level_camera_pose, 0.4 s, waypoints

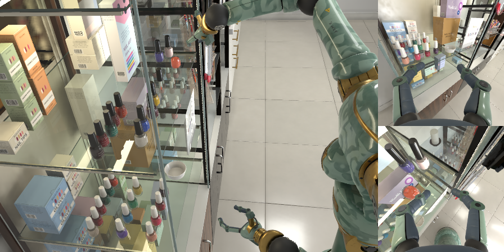R -16 484 1034, -39 69 61, 84 0 54, 29, tips 0 -20 96, 0 20 97. L 51 751 570, -64 14 75, 76 0 65, 46, tips 0 28 96, 0 -28 97. Camera 1855, -4 62 78, 100 7 0
R496621509461569561584500554029t500500500i500500500 L513688393436514575576500565046t500500500i500500500

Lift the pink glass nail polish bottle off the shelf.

R491623505448570550569500572029
